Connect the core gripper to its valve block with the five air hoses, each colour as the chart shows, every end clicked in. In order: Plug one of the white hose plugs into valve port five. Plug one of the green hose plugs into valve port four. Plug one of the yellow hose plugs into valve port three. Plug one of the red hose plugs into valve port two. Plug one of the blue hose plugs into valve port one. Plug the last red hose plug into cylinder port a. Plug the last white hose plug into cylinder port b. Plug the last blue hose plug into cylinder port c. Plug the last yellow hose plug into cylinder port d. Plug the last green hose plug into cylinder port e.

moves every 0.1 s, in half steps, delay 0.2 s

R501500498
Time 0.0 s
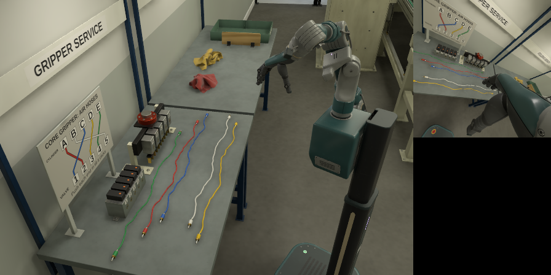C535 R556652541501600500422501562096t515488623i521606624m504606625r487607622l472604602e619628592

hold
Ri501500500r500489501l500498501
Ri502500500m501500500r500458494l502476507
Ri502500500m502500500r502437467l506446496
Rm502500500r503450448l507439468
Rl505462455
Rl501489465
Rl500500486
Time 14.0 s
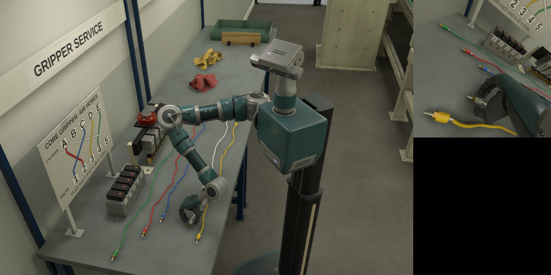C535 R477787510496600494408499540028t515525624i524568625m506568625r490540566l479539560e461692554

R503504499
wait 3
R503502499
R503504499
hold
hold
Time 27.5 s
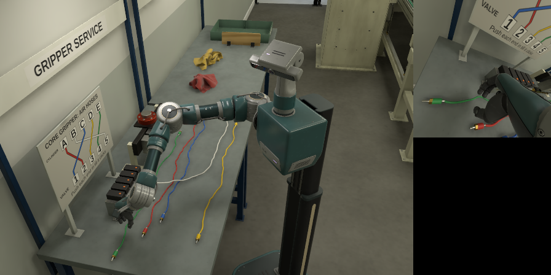C535 R414771491495600496422499563029t515525624i524569625m506569625r490540566l479539560e462688549

R481502461497482501500
R490500482499490502500
hold
hold
hold
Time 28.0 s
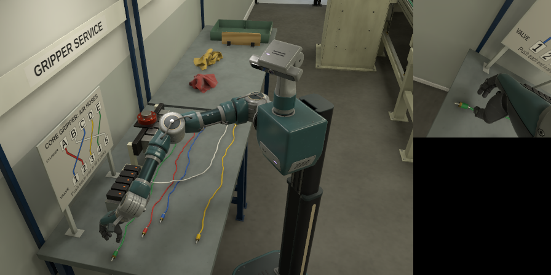C535 R406772477496600494409499542029t515525624i524569625m506569625r490540566l479539560e465692539

R503498499
hold
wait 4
R504518493
R505538487500498500500
R506556482
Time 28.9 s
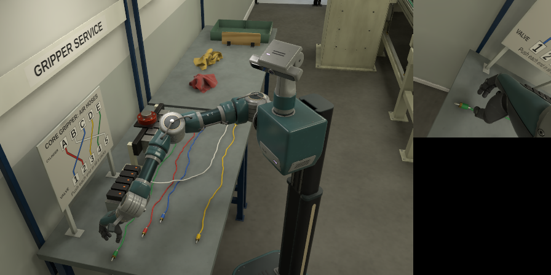C535 R406772476496600494409499542029t515525624i524569625m506569625r490540566l479539560e465692539

R505560484499498502500
R505548491
R503528499
R503516499
R503512499
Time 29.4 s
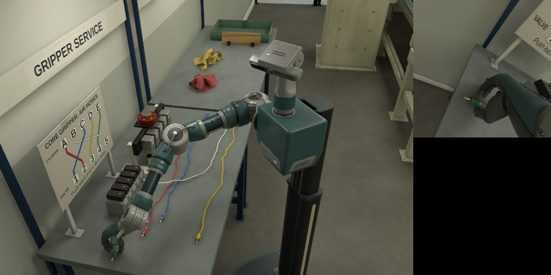C535 R407785473496600493409499541029t515525624i524569625m506569625r490540566l479539560e468702533

hold
hold
Rt500503500i500498500m500498500
R503502502t500505500i500495500m500496500
Rm500496500
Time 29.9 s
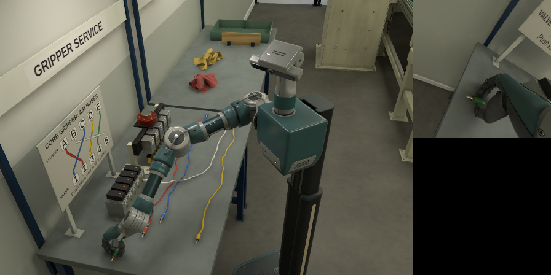C535 R406788473495600493409499541028t515525624i524568625m506568625r490540566l479539560e469704532

Rt500506500i500495500m500496500
Rt500506500i500495500m500496500
Ri500495500m500496500
Rt500507499i500495500m500495500
Rt500507499i500495500m500495500
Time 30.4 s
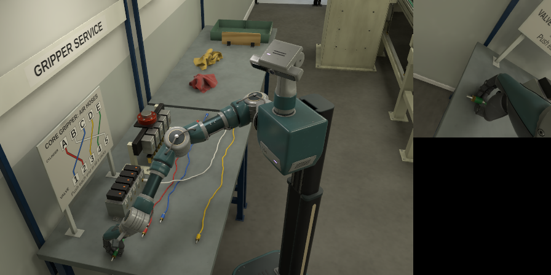C535 R407788473496600493409499541017t515529625i524561625m506562625r490540566l479539560e469704532

Rt500507499i500495500m500495500
Rt500504499i499498499m500499500
Rt501511497i498496498m500497498r500500498l500500499
R504504500t501517494i498493497m500495497r500500497l500500497
Rt502519493i498491497m500493497r500500497
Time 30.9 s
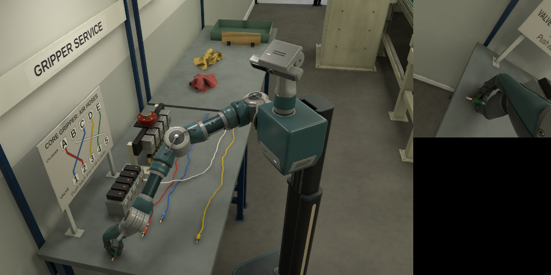C535 R406788473495600493409499541010t515532625i524557626m506558625r490540566l479539560e469704532

Rm499492497r500500497l501500497
Rr500500497
Rr500500497l501501498
Rr500500497l500500498
hold
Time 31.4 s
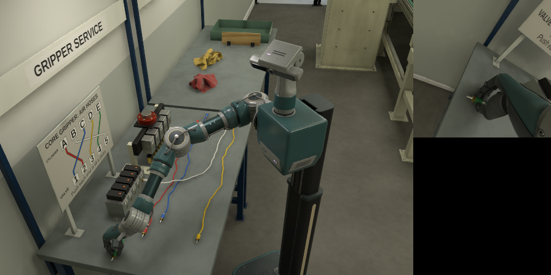C535 R406788473495600493409498541008t515534624i523558626m506558625r490540561l479539556e469704532

Rr500501497l500500498
hold
hold
Rr499501499l500501499
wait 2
R503482502501502498500r500502499l500501499
R505460503501506498500
R508442514500522500500
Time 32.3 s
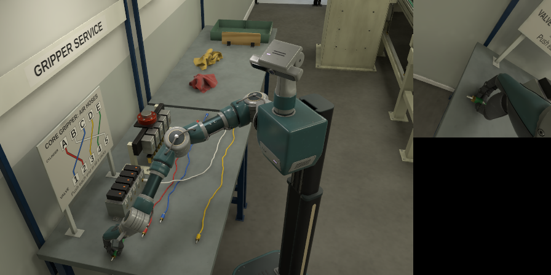C535 R406788473495600493409498540008t515534624i523558626m506558625r490541557l478541552e469704532

R519440530500540500500
R532462559500548500500
R542488586500552500500
R546502602501554498500
R548504603499556497500
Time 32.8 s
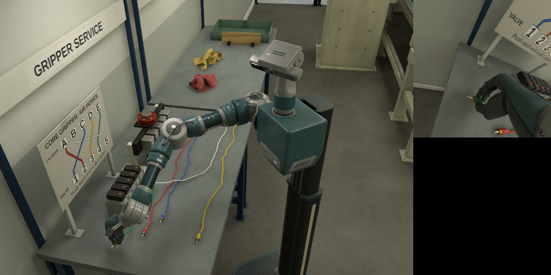C535 R410777480494600494422499562008t515535624i523558626m506558625r490543556l478541551e466695537

R549504601499556497500
R549504601501554498500
R549504601501554498500
R548504603501556498500
R548504603501556498500e498502573
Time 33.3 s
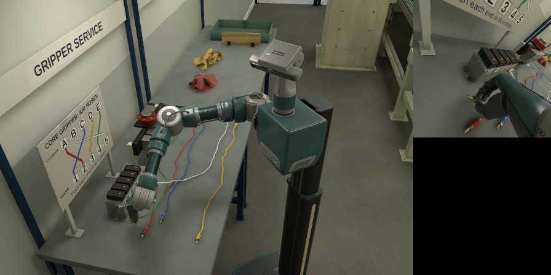C535 R422778508492600497462500592008t515535624i523558626m506558625r490543556l478541551e461693555

R548504603501556498500e502500575
R549504601499556497500e506502580
R544504601499554497500
R519502593501546498500
R489502577501536498500
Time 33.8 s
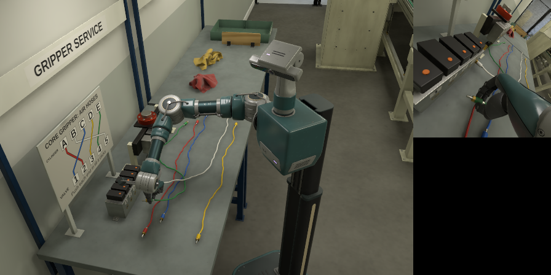C535 R435779535492600501512500599008t515535624i523558626m506558625r490543556l478541551e462693577

R472502546501520498500
R469500521
R481498505
hold
hold
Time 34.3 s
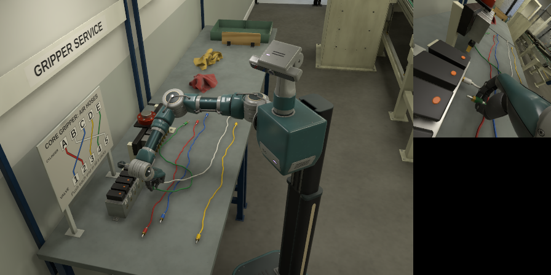C535 R432779552494600503538500593008t515535624i523558626m506558625r490543556l478541551e464694588

hold
R491500499
R481500500501498503500
R480500502
R484498504
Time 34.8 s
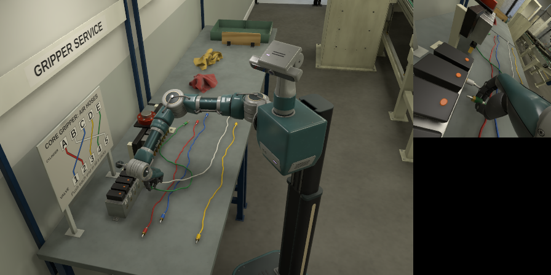C535 R430779553494600503538500593008t515535624i523558626m506558625r490543556l478541551e464694587

R486498503
R489498503
R490498501501500503500
R488498500501502503500
R491498499501502503500
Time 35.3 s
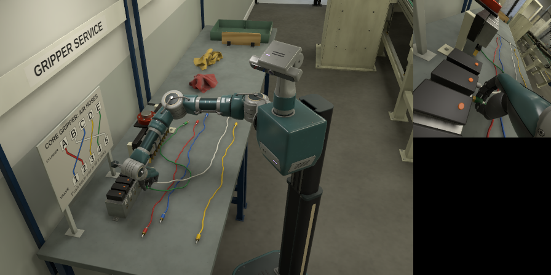C535 R425780554493600503537500593008t515535624i523558626m506558625r490543556l478541551e463694586

hold
hold
hold
R493496500501502503500t503525490i498486494m500489494
R488494500501502505500t503527489i498485494m500488494
